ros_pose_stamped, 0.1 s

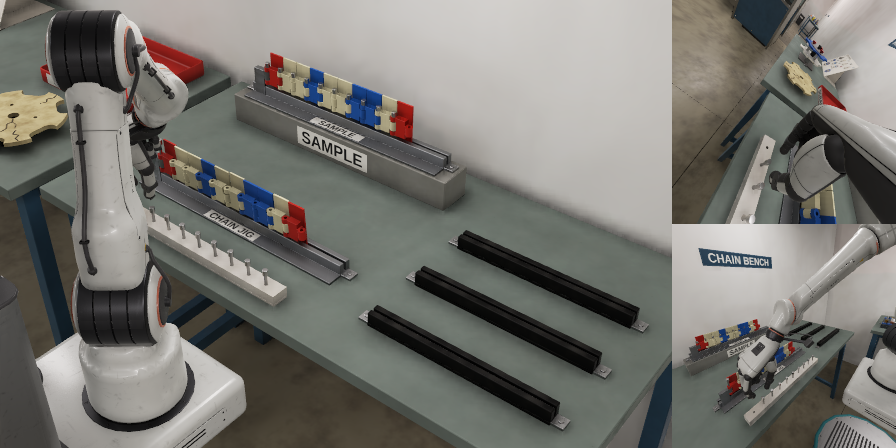R 404 409 88, 11 -1 -99, 12 99 0, 20, tips 21 37 176, 22 96 178, 9 62 104, -14 58 93, -30 56 84. Base. Camera -471 -874 1097, 60 53 -60, 65 -76 -2
pose: {position: {x: 0.4041, y: 0.4094, z: 0.0876}, orientation: {x: 0.058, y: 0.997, z: -0.004, w: 0.053}}
gripper: {position: 0.0202}
thumb: {thumb_x: 0.0213, thumb_y: 0.0374, thumb_z: 0.1762}
index: {index_x: 0.0218, index_y: 0.0959, index_z: 0.1782}
middle: {middle_x: 0.0090, middle_y: 0.0619, middle_z: 0.1037}
ring: {ring_x: -0.0143, ring_y: 0.0581, ring_z: 0.0926}
little: {little_x: -0.0304, little_y: 0.0557, little_z: 0.0835}
base: {forward: 0.0000, left: 0.0000, turn_left: 0.000}

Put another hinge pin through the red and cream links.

pose: {position: {x: 0.4004, y: 0.4066, z: 0.0850}, orientation: {x: 0.056, y: 0.997, z: -0.007, w: 0.049}}
thumb: {thumb_x: 0.0212, thumb_y: 0.0376, thumb_z: 0.1762}
index: {index_x: 0.0214, index_y: 0.0953, index_z: 0.1778}
middle: {middle_x: 0.0087, middle_y: 0.0620, middle_z: 0.1049}
ring: {ring_x: -0.0143, ring_y: 0.0570, ring_z: 0.0936}
little: {little_x: -0.0299, little_y: 0.0558, little_z: 0.0836}
base: {forward: -0.0001, left: 0.0000, turn_left: 0.000}
